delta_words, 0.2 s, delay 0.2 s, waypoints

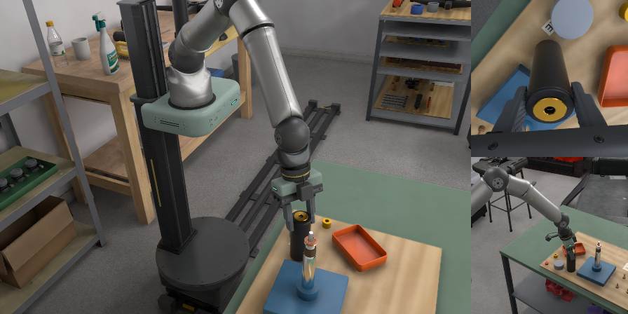R 122 677 744, 9 98 -20, 91 0 41, 48. Base. Camera 801, -3 54 84, 100 5 0

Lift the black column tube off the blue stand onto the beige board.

R up 1 tipaway 0 open 17 B500500500
